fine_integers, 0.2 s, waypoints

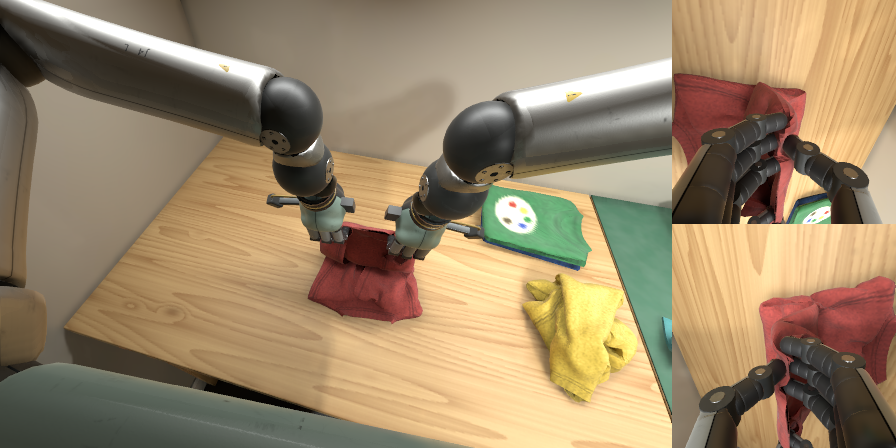R 476 -62 134, 34 9 -94, -94 2 -34, 1, tips 0 -7 143, 23 6 145, 0 12 147, -23 6 144. L 483 78 135, 34 -11 -93, 94 -2 34, 2, tips 0 8 143, 23 -6 145, 0 -12 147, -23 -4 145. Base. Head 10 52. Camera 131 13 600, 60 11 -79, 17 -99 0
47613,-6165,13432,-19886,20038,-2581,81,0,-678,14291,2303,595,14519,0,1173,14667,-2303,564,14439,48314,7819,13509,20258,19496,2481,167,0,752,14346,2303,-650,14507,0,-1185,14725,-2303,-439,14487,0,0,0,1729,9063

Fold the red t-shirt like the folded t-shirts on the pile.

47411,-6163,13580,-19878,20024,-2598,40,0,-199,14085,2303,620,14502,0,613,14467,-2303,546,14423,48113,7815,13664,20251,19478,2498,0,0,84,14041,2303,-506,14512,0,-506,14481,-2303,-461,14469,0,0,0,1723,9064
